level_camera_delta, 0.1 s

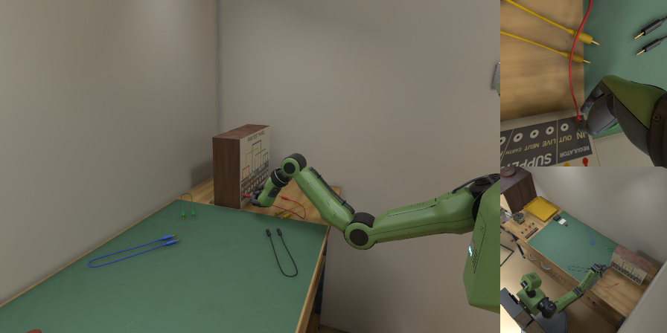R 19 417 1038, -60 26 76, -17 88 -44, 9, tips 15 30 124, 16 64 125, 6 43 74, -10 40 66. Base. Camera 478, 0 28 96, 100 -1 0

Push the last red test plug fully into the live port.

R512485491500500500500t500500500i500500500m500500500r500500500 B500500500
